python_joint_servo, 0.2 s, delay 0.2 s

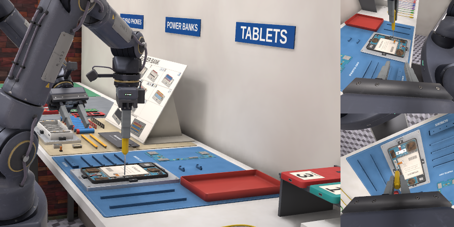R joints -32 27 6 100 -20 67 62, 387 -20 987, 0 0 -100, 26 97 0, 15. L joints 9 1 -18 128 36 62 51, 316 186 972, 15 -76 -63, -98 -19 0, 40. Torso joints 470. Base. Camera -86 -1355 1301, 40 90 -18, 92 -40 4
right.servo_j([-0.553, 0.463, 0.098, 1.750, -0.356, 1.169, 1.086])
right.gripper.move(0.015)
left.servo_j([0.157, 0.026, -0.319, 2.236, 0.627, 1.086, 0.894])
left.gripper.move(0.040)
torso.move(0.470)
base.move(0.000, 0.000, 0.000)

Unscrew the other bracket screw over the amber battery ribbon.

right.servo_j([-0.595, 0.464, 0.039, 1.754, -0.332, 1.159, 1.339])
right.gripper.move(0.000)
